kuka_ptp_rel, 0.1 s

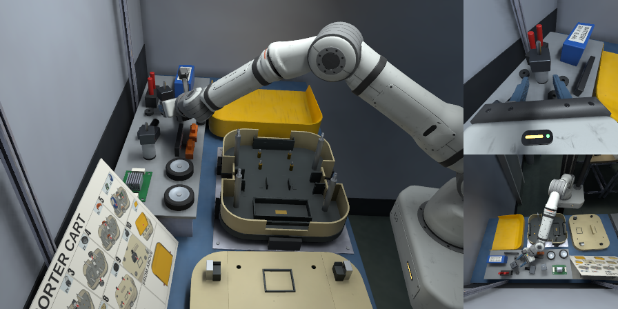R joints 15 58 73 -101 30 -59, 825 -322 142, 56 -67 -49, -76 -65 0, 50. Torso joints 577. Base. Camera 526 647 769, 8 -77 -63, -99 -14 6

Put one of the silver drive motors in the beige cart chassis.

PTP_REL {A1 0.49, A2 1.15, A3 -1.82, A4 0.96, A5 -0.69, A6 -1.17}
